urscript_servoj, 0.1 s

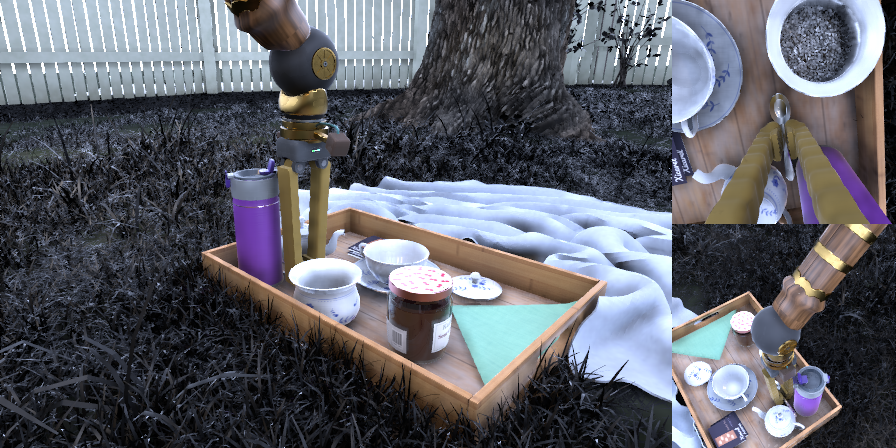R joints 2 103 36 3 42 -93, 1086 -31 31, -1 3 -100, -100 2 1, 4. Camera 650 -560 353, 65 68 -33, 72 -69 -1
servoj([0.0381, 1.7989, 0.6207, 0.0450, 0.7347, -1.6249])
rq_move(248)

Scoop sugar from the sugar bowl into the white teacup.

servoj([0.0501, 1.8196, 0.5634, 0.0353, 0.7785, -1.6157])
rq_move(255)
